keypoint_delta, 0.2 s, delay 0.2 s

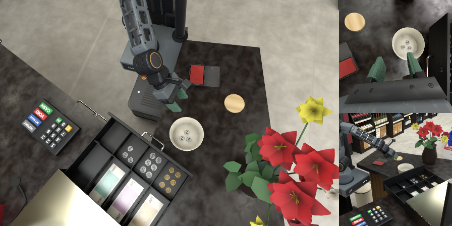R 13 627 243, 52 75 -41, -40 -21 -89, 53. Camera 781, -3 95 31, 100 4 0

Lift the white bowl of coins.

R542545469493507507490512507
